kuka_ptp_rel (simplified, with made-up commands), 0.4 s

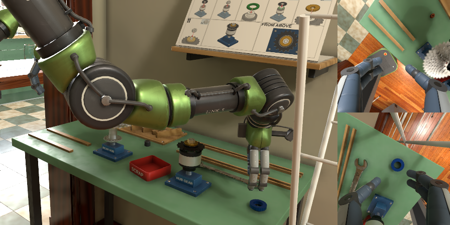R joints 14 27 67 36 -74 112, 667 -300 69, 3 -2 -100, -65 -76 -1, 56, tips 0 -37 145, 12 36 146, -12 36 146. L joints 17 -15 140 30 -96 140, 373 252 196, 0 1 -100, 83 -56 0, 50, tips 0 34 145, 12 -33 147, -12 -33 146. Torso joints 733. Base. Camera 50 -757 435, 58 76 -28, 80 -60 5

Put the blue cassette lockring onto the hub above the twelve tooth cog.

R: PTP_REL {A1 1.15, A2 2.56, A3 -5.75, A4 0.88, A5 0.45, A6 -2.49}
R: GRIP(56.1)
L: PTP_REL {A1 -0.01, A2 -0.04, A3 0.05, A4 -0.01, A5 0.00, A6 0.00}
L: GRIP(51.0)
